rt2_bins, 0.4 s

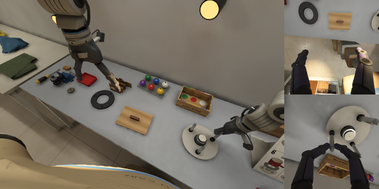R 430 -262 892, 16 6 -99, -34 94 0, 9, tips 0 -12 145, 0 13 146. L 311 266 1174, 0 0 -100, 0 -100 0, 126, tips 0 75 146, 0 -74 147. Base. Camera 89 26 1463, 60 21 -77, 33 -94 0

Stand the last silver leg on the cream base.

0 127 127 121 130 127 128 255 128 128 128 128 128 128 128 128 128 128 128 128 0 128 128 128 128 128 128 128 128 128
